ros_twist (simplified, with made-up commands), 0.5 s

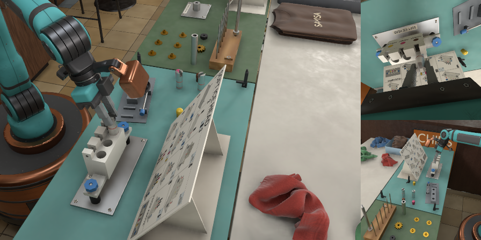R 666 -241 975, 31 3 -95, -10 99 0, 23. Camera 1051 -753 1572, -25 67 -70, 93 36 0

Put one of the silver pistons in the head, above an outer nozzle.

twist: {linear: {x: 0.000, y: 0.000, z: -0.024}, angular: {x: 0.00, y: 0.00, z: 0.00}}
gripper: {position: 0.000}
